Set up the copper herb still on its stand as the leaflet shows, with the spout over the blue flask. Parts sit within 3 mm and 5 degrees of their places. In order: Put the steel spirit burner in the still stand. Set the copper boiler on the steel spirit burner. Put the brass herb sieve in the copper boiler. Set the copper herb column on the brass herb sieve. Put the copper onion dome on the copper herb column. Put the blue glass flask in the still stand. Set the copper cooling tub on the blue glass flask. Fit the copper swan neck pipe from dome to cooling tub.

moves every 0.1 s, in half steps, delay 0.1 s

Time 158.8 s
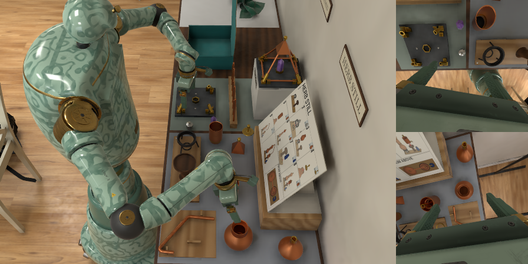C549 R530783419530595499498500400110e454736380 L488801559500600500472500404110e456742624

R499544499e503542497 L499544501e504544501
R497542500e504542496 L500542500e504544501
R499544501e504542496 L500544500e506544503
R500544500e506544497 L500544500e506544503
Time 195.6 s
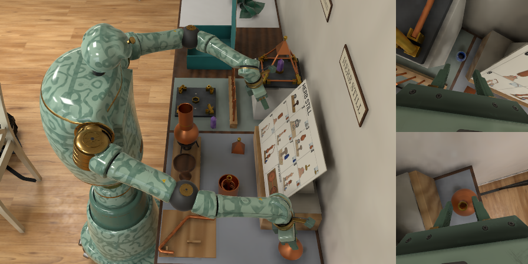C549 R582823407540591496488500401046e488759413 L568804554537592507519499402054e491750596

R499498499499500499460
R499500499500500500460
R499500501500500500479
hold
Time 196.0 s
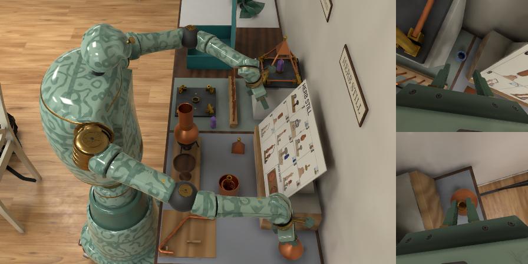C549 R581822407541591495488500401020e488759413 L568804554538592506519499402054e491750596

hold
hold
R497490500
R493474502
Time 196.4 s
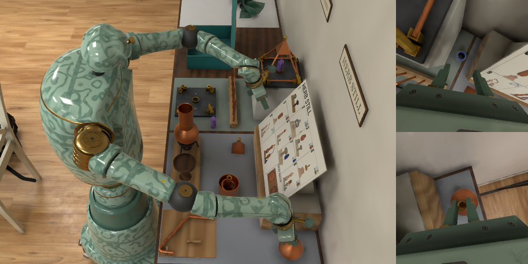C549 R581822407541591495488500401020e488759412 L568804554537592506519499402054e491750596

R473450508500498500500
R449434515501494499500
R423428526503488500500
R409424537501484501500
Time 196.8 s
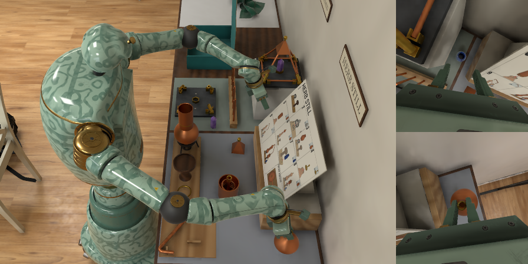C549 R575812409542591496491500400020e483755401 L568804554537593506519499402054e491750596

R403428546500480503500
R403430554501478501500
R404434560501478501500
R405438564501478501500
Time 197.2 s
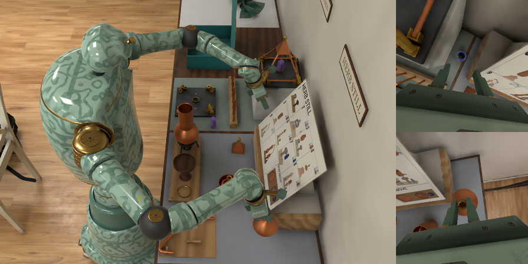C549 R555797420542591502505500400020e471747385 L568804554537593506519499402054e491750596

R408442570501478501500
R408444575501478501500
R411448578501478501500
R412448582500478500500
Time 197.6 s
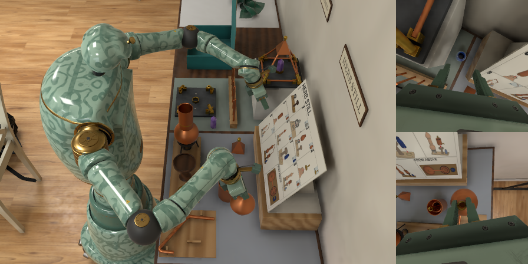C549 R536786434540591509520500402020e464742379 L568804554537593506519499402054e491750596

R414450586500476500500
R417454589501476501500
R418456593501476501500
R421458596500478500500
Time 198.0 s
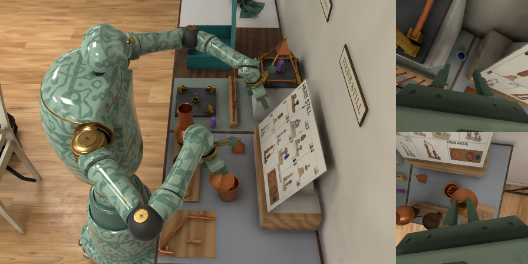C549 R519776452539591515536500407020e465738380 L568804554537592507519499402054e491750596

R424460599500478500500
R427462602500478500500
R428462603501476501500
R430462607501476501500
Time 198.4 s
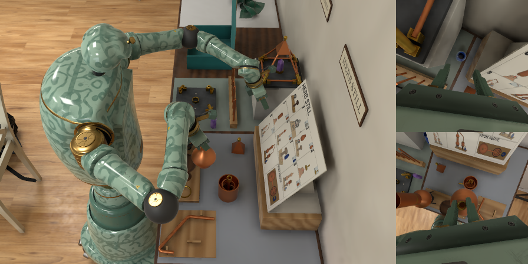C549 R504769473536591520550500413020e475733389 L568804554537592507519499402054e491750596

R434464609500478500500
R437466609500480500500
R440468611501482501500
R443468611501488501500
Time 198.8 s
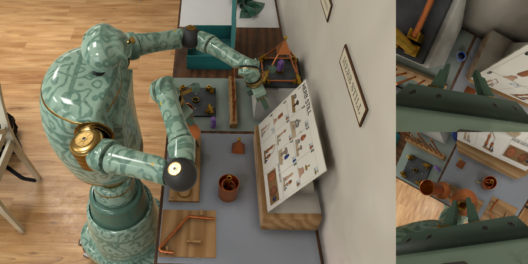C549 R489761498532591526563500422020e490723415 L568804554537592507519499402054e491750596

R448470606
R454474597
R466484570501498499500
R480492544
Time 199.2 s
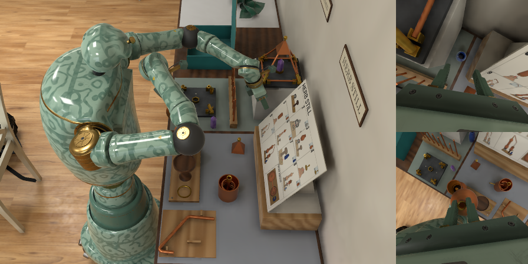C549 R481757516531591526565500424020e493718433 L568804554537592506519499402054e491750596

R491496521
R495498509
hold
hold
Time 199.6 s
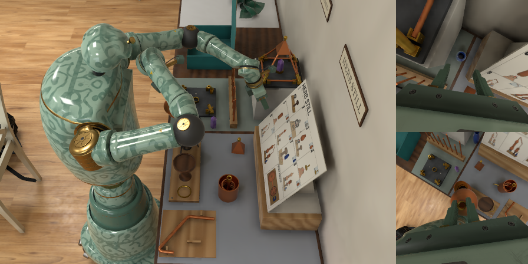C549 R479756520531591527565500424020e493716440 L568804554537592507519499402054e491750596

R499498501
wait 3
R506500508 L503510503
R517500519 L510520504503500500500
R532502533501500501500 L513532504
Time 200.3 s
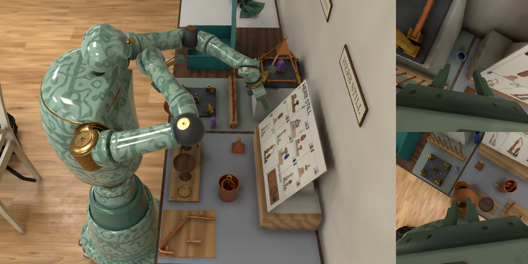C549 R480756521531591527565500424020e493716441 L568805554538592507519499402054e491750596

R540502539 L514536503
R533504532 L516538504
R520504522500500500500 L514538503
R509504511 L514536503500500500500
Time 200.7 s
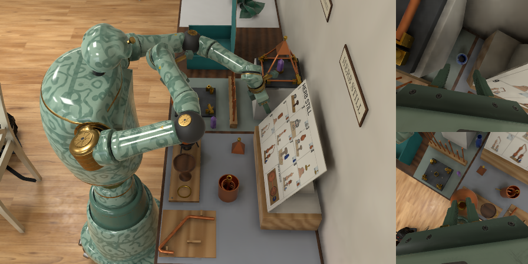C549 R488758528530591527565501424020e493718446 L572813555537593508519500402054e492755592

R504502504 L514538503
R500502500 L514538503
L516538504
R497508500 L516536504
